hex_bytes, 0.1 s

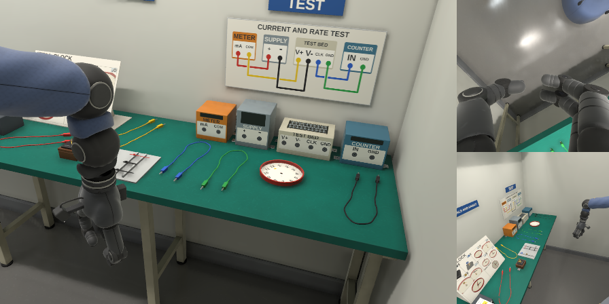R -241 555 585, -10 99 11, -62 -15 77, 26, tips 0 -25 159, 15 24 160, -15 24 160. Base. Camera 660, 2 47 88, 100 -4 0

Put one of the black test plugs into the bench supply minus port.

7FA80882C800800800D3F800800800800800800800800800800800800
